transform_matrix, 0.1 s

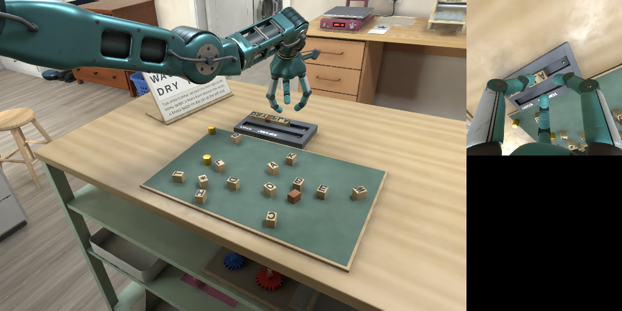R 709 -143 89, 7 -2 -100, -87 -49 -5, 38, tips 0 -27 152, 23 13 152, -25 14 153. Base. Camera -90 -481 494, 69 46 -55, 52 -85 -6
matrix: 0.489 -0.870 0.069 0.709 -0.871 -0.491 -0.015 -0.143 0.047 -0.052 -0.998 0.089; gripper: 0.038; thumb: 0.000 -0.027 0.152; index: 0.023 0.013 0.152; middle: -0.025 0.014 0.153
base: 0.000 0.000 0.000

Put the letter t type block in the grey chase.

matrix: 0.489 -0.870 0.069 0.709 -0.871 -0.491 -0.015 -0.143 0.047 -0.053 -0.997 0.100; index: 0.023 0.014 0.152; middle: -0.024 0.014 0.153
